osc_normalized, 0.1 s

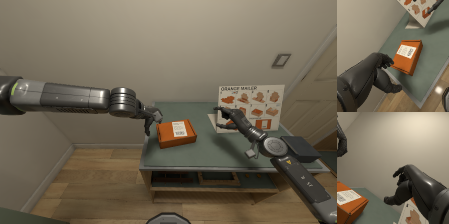R 499 -241 1025, 69 53 -49, 44 24 87, 47, tips 15 4 124, 15 89 126, 6 43 75, -10 40 66, -21 39 60. L 442 64 1017, 0 0 -100, -89 46 0, 70, tips 15 -4 124, 21 -90 125, 4 -90 125, -12 -90 122, -27 -92 108. Base. Head 0 38. Camera 96 -1 1398, 76 0 -65, 0 -100 0

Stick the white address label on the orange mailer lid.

done
